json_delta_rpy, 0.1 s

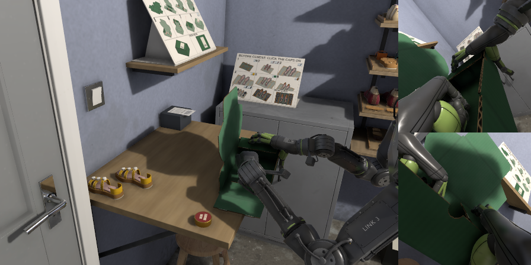R 492 -94 941, 61 -5 -79, 79 8 60, 96, tips 15 -37 106, 20 129 107, 4 130 108, -13 130 105, -31 125 83. L 513 15 930, 20 -48 -85, -33 79 -52, 0, tips 21 -44 80, 16 -53 126, 6 -43 75, -10 -40 66, -22 -38 60. Base. Camera 239 960 1515, 41 -81 -41, -89 -46 1

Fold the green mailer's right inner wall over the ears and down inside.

{}
